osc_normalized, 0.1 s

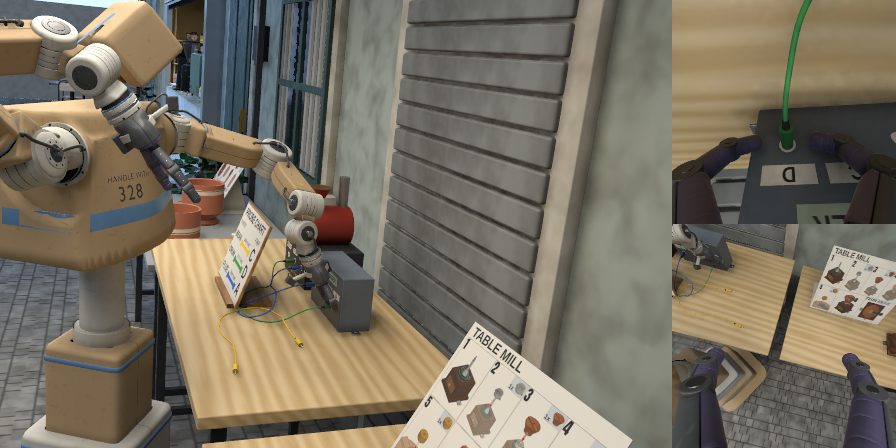R 289 -260 468, 47 35 -81, 67 -74 7, 126, tips 0 -74 146, 0 74 147. L 465 371 56, 39 21 -90, -48 88 0, 46, tips 0 33 131, 0 -29 130. Base. Camera 760 -1346 710, -17 96 -23, 98 20 9

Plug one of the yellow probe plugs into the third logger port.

[-0.003, 0.000, 0.000, 0.000, 0.000, 0.000, -1.00, 0.000, 0.000, 0.000, 0.000, 0.000, 0.000, -0.012, -0.008, 0.034, 0.000, 0.000, 0.000, 0.26, 0.000, -0.006, 0.002, 0.000, 0.000, 0.000, 0.000, 0.000, 0.000]
